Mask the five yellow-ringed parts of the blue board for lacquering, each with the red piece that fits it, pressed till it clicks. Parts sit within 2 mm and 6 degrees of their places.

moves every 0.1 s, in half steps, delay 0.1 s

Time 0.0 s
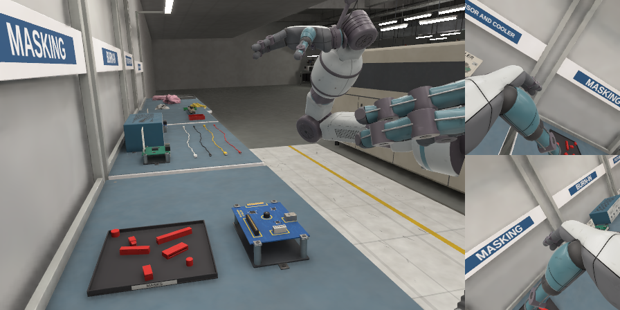C515 R533494489431540440430485570119t521486652i530630654m506630655e582561579 L550521341434535567575525561119t521513652i530370654m506370654e645617309

hold
B500502500
B500506499
B501511497
B501517495
B502523494
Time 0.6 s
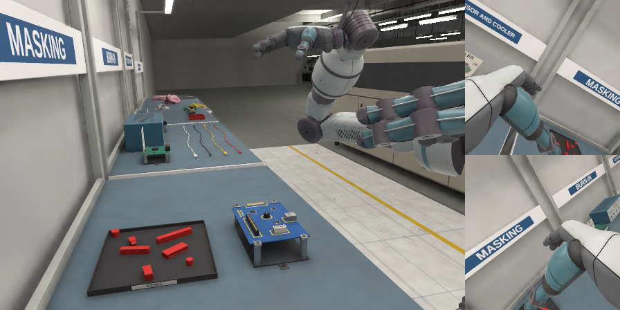C515 R534494488431540440431486571119t521486652i530630654m506630655e583561577 L550521340435535567576525560119t521513652i530370654m506370654e646617307

B502528493
B502532493
B502535492
B502537491
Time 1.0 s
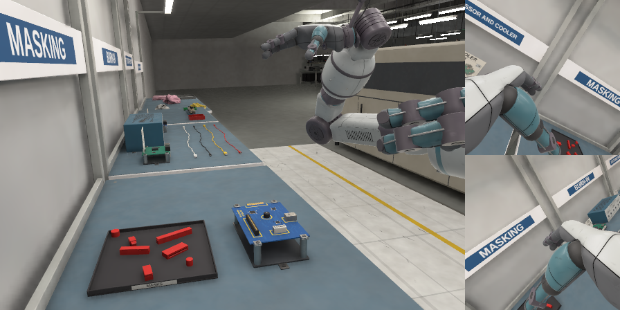C515 R541494480430540442432486572119t521486652i530630654m506630655e593561567 L554521332436535569577525559119t521513652i530370654m506370654e649617296

B502538490
B502538490
B503537491
B503536491
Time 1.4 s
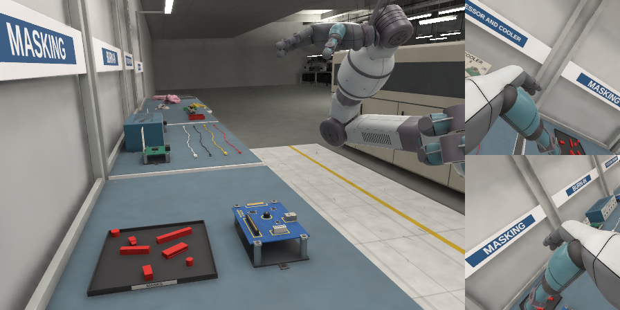C515 R548494472428540443434485574119t521486652i530630654m506630655e602561559 L558521323438535570578525557119t521513652i530370654m506370654e652617287

B502533492
B502530493
B501526494
B501521495
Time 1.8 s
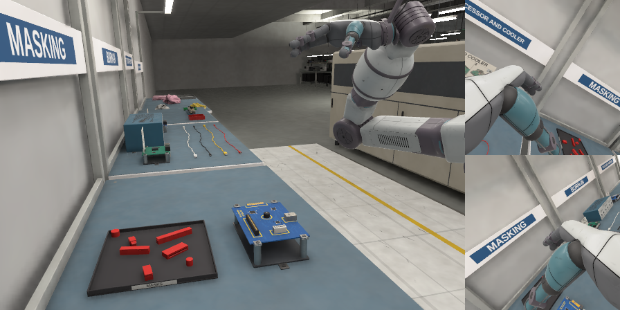C515 R556494462427540445436485575119t521486652i530630654m506630655e611561549 L562521314440535572580525555119t521513652i530370654m506370654e655617275

B501515496
B501509497
hold
hold
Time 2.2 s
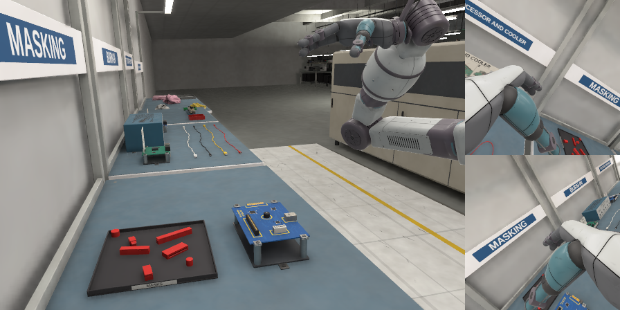C515 R559494458426540446437485576119t521486652i530630654m506630655e616560544 L564521309440534573580525554119t521513652i530370654m506370654e656617270

hold
hold
hold
hold
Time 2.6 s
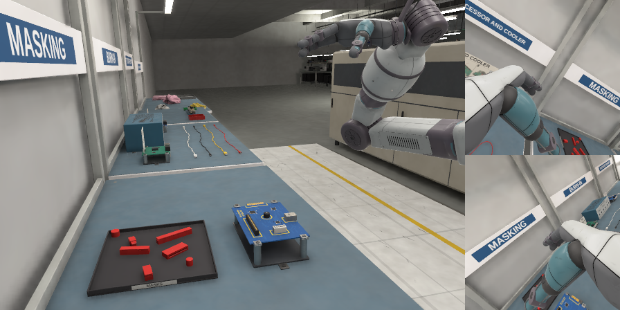C515 R559494459426540446437485576119t521486652i530630654m506630655e616561544 L563521310440535572580525554119t521513652i530370654m506370654e656617270

hold
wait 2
Ri498500500m500490500
Ri496500500m500463493
Ri493500499m501436468
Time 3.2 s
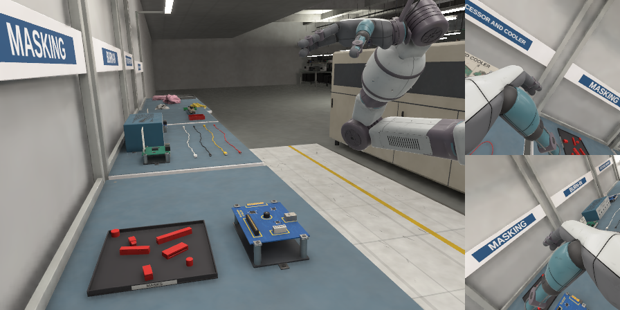C515 R559494459426540446437485576119t521486652i529630654m506628655e616561544 L564521310440535572580525554119t521513652i530370654m506370654e656617270

Ri494500499m502441450
Rm503467450
hold
hold
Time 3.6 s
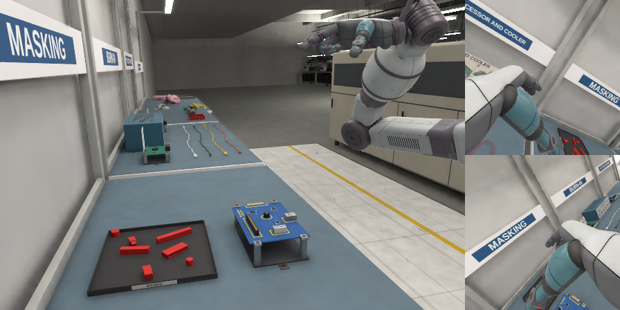C515 R559494459426540446437485576086t521486652i522629653m508555599e616561544 L564521310440535572580525554119t521513652i530370654m506370654e656617270

Rm501499497
hold
R487506501t500503501i499490502m500500499
R460518501500502497500t500506501i499486502
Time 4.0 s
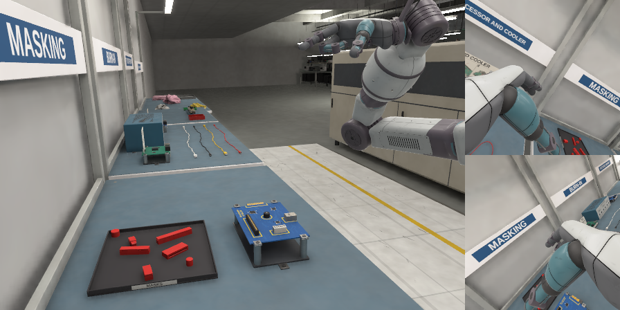C515 R559494459426540446437485576085t521486652i522629653m509554593e616561544 L564521310440535572580525554119t521513652i530370654m506370654e656617270

R430532502499506494500t500509501i500486501
R410544500499508492500t500510500i500489500
R402550500500510490500t500510500i500490500
R402552500500510490500t500510500i500489500
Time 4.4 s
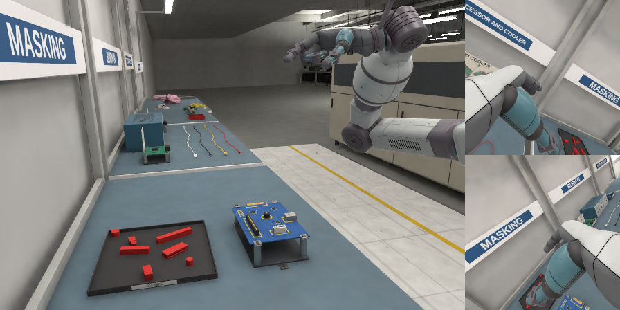C515 R542502459426544449440489579062t522499653i521609654m508554593e616562544 L563521310440535572580525554119t521513652i530370654m506370654e656617270

R405554499500512490500t500510500i500489500
R405558499501514488500t500511500i500489500
R407564496499516487500t500511500i501490500
R410568495499516487500t500511500i501490500
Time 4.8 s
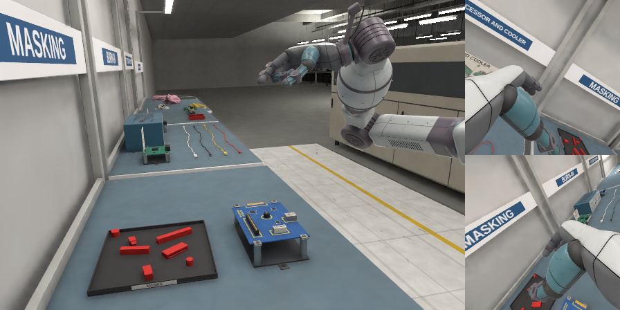C515 R523514459426551456446494584042t522513653i522595654m508554593e614557544 L564521310440535572580525554119t521513652i530370654m506370654e656617270

R414570493501516488500t500511500i501494500
R417572493501516488500t500510500i500496500
R419574494500514490500t500510500i500496500
R419576494500512493500t500501500i500497500
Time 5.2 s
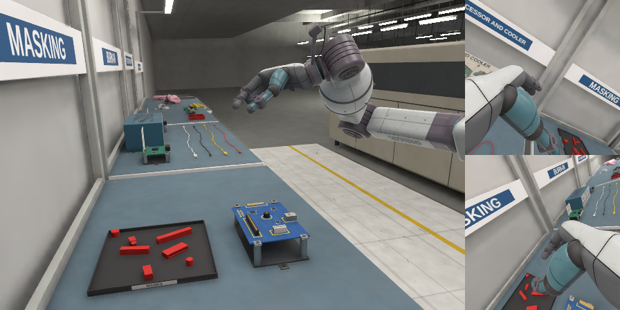C515 R508527458426556463454498589027t522524653i522589655m508554593e611551542 L564521310440535572580525554119t521513652i530370654m506370654e656617270

R417576493501510496500t501510498i502486497m500500497
R417574493501508496500t500501500i500499500m501500500
R415572492501506498500t499503501m500500501
R414570493500506500500t500508499i500495499m500500499
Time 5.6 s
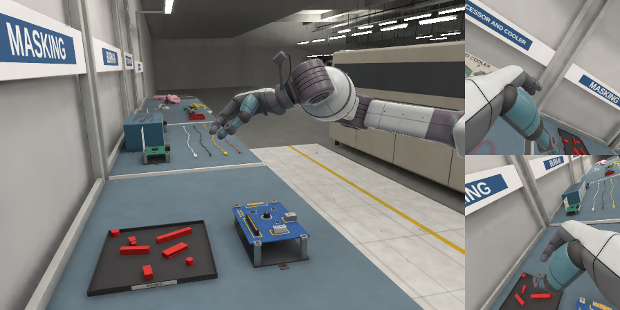C515 R488544456426559468459499591019t522529653i523584654m509554592e604541538 L564521310440535572580525554119t521513652i530370654m506370654e656617270

R414570493500506500500t499500500i500502500m500500501e460462467
R411568494500506500500t500499500m500500501e457468464
R411566494500506500500e452462457
R409564494i499502501e452462454
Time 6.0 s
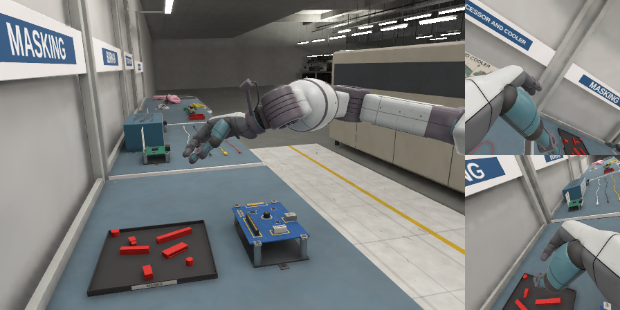C515 R473556455426560470462499593018t521531653i523585654m509554593e598536533 L564521310440535572580525554119t521513652i530370654m506370654e656617270

R410562495500506500500t500499500
R410564495500506500500
R409562494500506500500
R407562496500508497500
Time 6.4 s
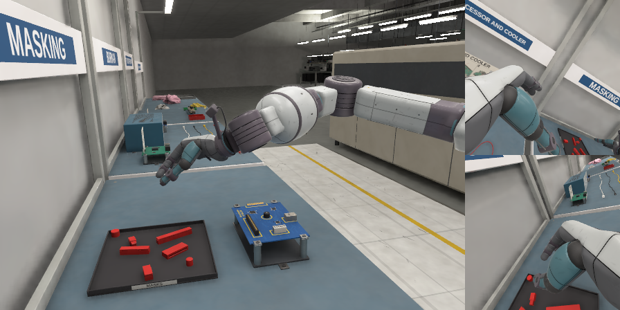C515 R454570454425560473466499594019t521531653i522586655m509554593e588528522 L564521310440535572580525554119t521513652i530370654m506370654e656617270

R409562494500508497500
R411564494500510497500
R419564494501510496500
R429562494501508496500
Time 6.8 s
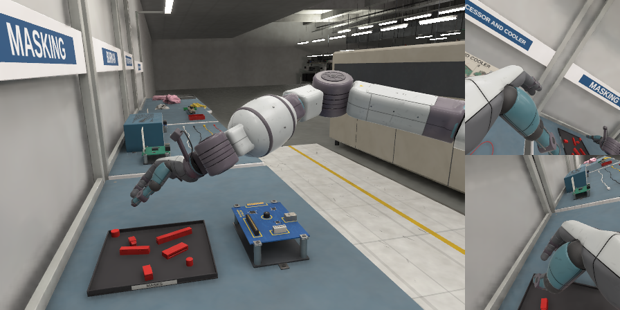C515 R434585454425563478472500596019t521530653i522586655m509554593e572525502 L564521310440535572580525554119t521513652i530370654m506370654e656617270

R446556494502508497500
R463548496501506498500
R479534495
R491518499500502500500
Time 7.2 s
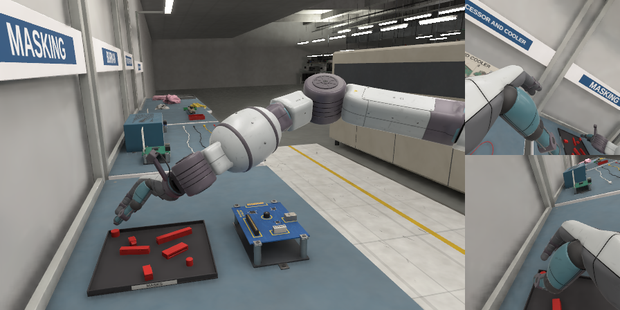C515 R426594453426564481475500597019t521530653i522586655m509554593e566527493 L563521310440535572580525554119t521513652i530370654m506370654e656617270

hold
R500498500
hold
R500506500
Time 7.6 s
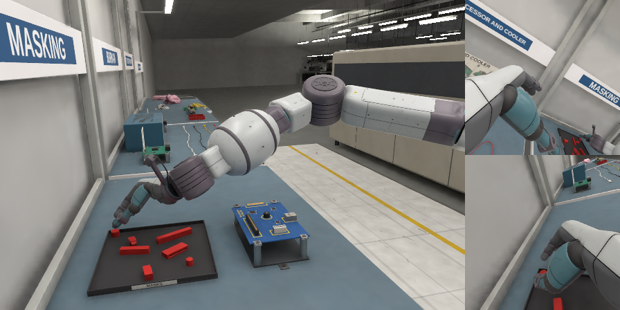C515 R425596453426564481476500597019t521530653i522586655m509554593e565528491 L564521310440535572580525554119t521513652i530370654m506370654e656617270

R502520501
R500530503
R494530501
R491524499
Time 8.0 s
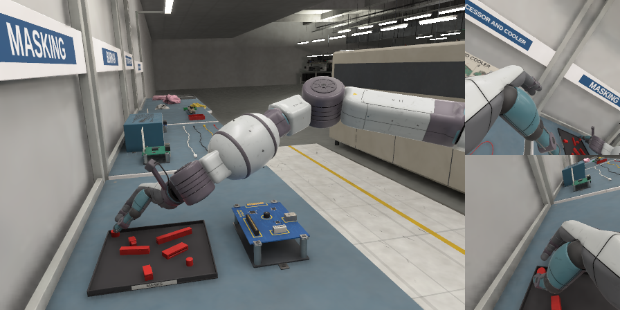C515 R425600453426564481476500597019t521530653i522586655m509554593e564529490 L564521310440535572580525554119t521513652i530370654m506370654e656617270

R490520498
R491518499t500503500i500496500
R494514498t500505500i501494500
R496508499i501494500
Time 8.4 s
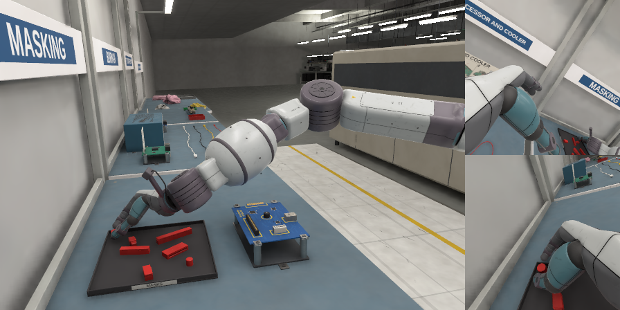C515 R423604453426564481476500597015t521533653i523583655m509554593e563531488 L564521310440535572580525554119t521513652i530370654m506370654e656617270

Rt500504500
Rt500503500i500500499
Rt500503500
Rt500504500
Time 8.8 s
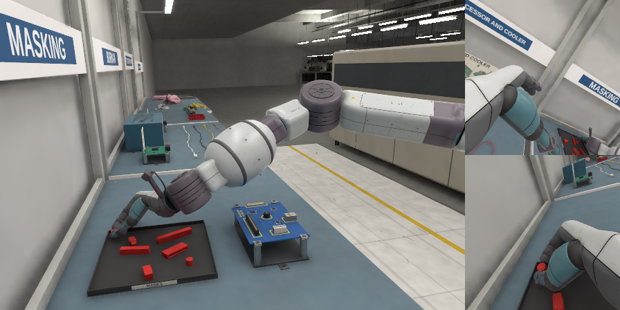C515 R423604453426564481476500597011t522537653i523582655m509554593e563531488 L564521310440535572580525554119t521513652i530370654m506370654e656617270

Ri500501500
Rt500504500i500501500
Rt499504500
Ri499501500
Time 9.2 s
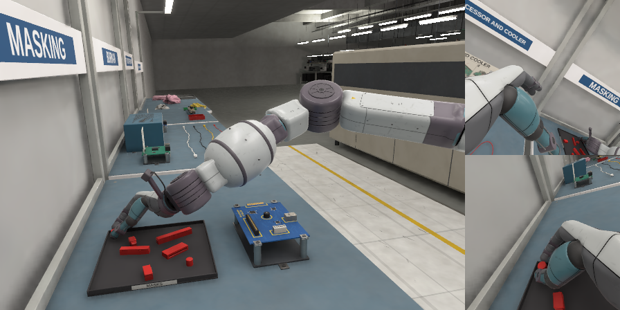C515 R423604453426564481476500597007t522541653i523584655m509554593e563531488 L564521310440535572580525554119t521513652i530370654m506370654e656617270

Rt499500500i500499500
Rt500503498i500495499m500500498
Rt500507497i501491498m500499496
Ri501493499
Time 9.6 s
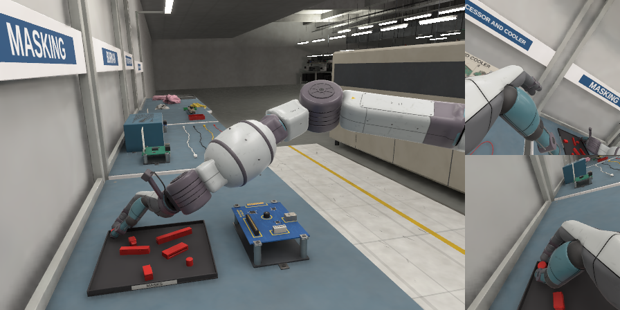C515 R423604453426564481476500597005t522542652i523582654m509554591e563531488 L564521310440535572580525554119t521513652i530370654m506370654e656617270

Rt500507498i501493498m500500496
R506492499500498500500t500503500i500498500m500500496
R514474500500494500500t500502500m500500496
R534458500500488500500i500497500m500500496
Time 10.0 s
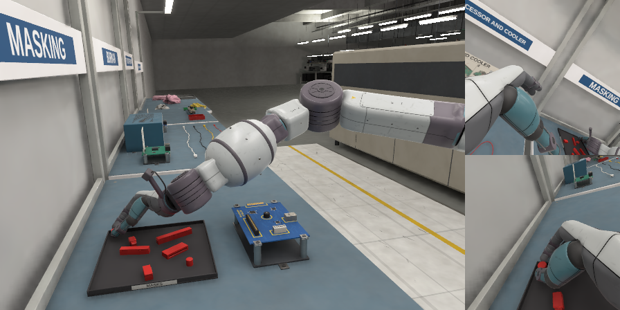C515 R424604453426564481475500597004t522543653i523582654m509554586e563531488 L563521310440535572580525554119t521513652i530370654m506370654e656617270

R562450502500482500500t500503499i501496499m500500497
R585456501500478500500t500504499i501495499m500501497
R598462500498476499500t500506499i501495499
R602470498498476499500t500507498i500494498m500501497
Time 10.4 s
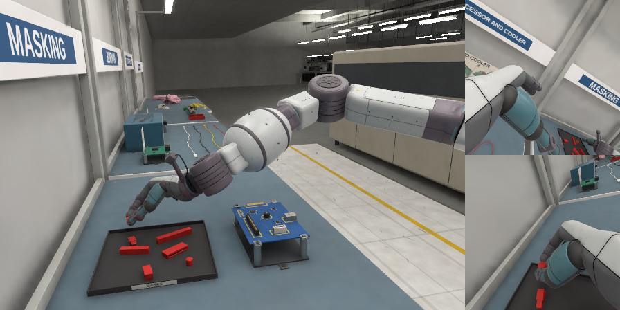C515 R440593452429564470461500592004t522543653i523581654m509555582e575528508 L564521310440534573580525554119t521513652i530370654m506370654e656617270

R603476499498476499500t501508498i501493498
R604480498500476500500t501509497i501492498m500501498
R606482496500476500500t501510497i501491498
R606484496498476499500
